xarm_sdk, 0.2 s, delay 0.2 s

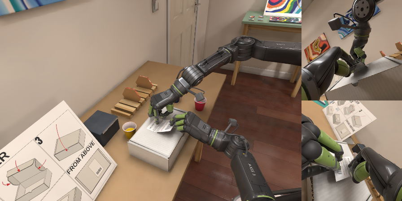R 638 18 87, 20 13 -97, 79 56 24, 0, tips 21 44 80, 17 47 124, 6 44 74, -10 40 67, -22 39 60. L 567 42 115, 86 -23 -46, -47 3 -88, 0, tips 15 -38 123, 24 -47 125, 6 -49 125, -10 -43 56, -22 -42 51. Base. Camera 473 565 614, 26 -76 -60, -96 -29 -5
right.set_servo_cartesian([637.5, 18.4, 87.1, 166.0, 0.4, 125.3])
right.set_gripper_position(0)
right.move_thumb(21.0, 44.0, 80.2)
right.move_index(17.4, 46.8, 124.2)
right.move_middle(6.2, 43.8, 74.3)
right.move_ring(-10.1, 39.9, 66.6)
right.move_little(-22.2, 38.8, 59.8)
left.set_servo_cartesian([566.5, 41.6, 114.8, -117.8, -4.8, -102.4])
left.set_gripper_position(0)
left.move_thumb(14.5, -37.5, 123.5)
left.move_index(24.2, -46.8, 124.5)
left.move_middle(6.3, -48.7, 124.7)
left.move_ring(-10.1, -43.4, 55.5)
left.move_little(-21.9, -41.9, 50.8)
base.move(0.0, 0.0, 0.0)

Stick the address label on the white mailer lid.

right.set_servo_cartesian([642.4, 16.4, 81.9, 166.5, 0.4, 125.2])
right.move_thumb(21.5, 44.6, 80.4)
right.move_index(17.5, 48.7, 125.2)
right.move_middle(6.2, 43.7, 74.2)
right.move_ring(-10.1, 39.7, 66.7)
right.move_little(-21.9, 38.6, 60.6)
left.set_servo_cartesian([566.7, 41.4, 114.7, -117.8, -4.8, -102.4])
left.move_thumb(18.0, -56.1, 116.4)
left.move_index(20.7, -38.8, 120.9)
left.move_middle(5.2, -40.0, 119.7)
left.move_ring(-10.3, -43.7, 55.3)
left.move_little(-21.5, -41.9, 50.9)
base.move(-0.1, 0.0, 0.0)
